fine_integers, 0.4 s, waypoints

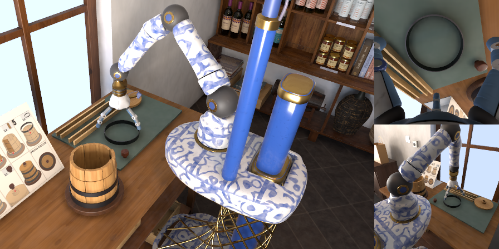R 512 -12 92, 0 0 -100, -51 86 0, 142, tips 0 -100 135, 86 50 135, -87 50 135. Base. Camera -247 978 1049, 32 -73 -61, -88 -47 10
51187,-1153,9198,8329,-30268,13,14210,0,-10038,13457,8627,5006,13491,-8658,4983,13481,0,0,0

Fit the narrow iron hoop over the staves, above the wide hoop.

51749,-2332,7856,8057,-30400,99,14210,0,-10094,13480,8648,5037,13483,-8659,4968,13499,1,1,0
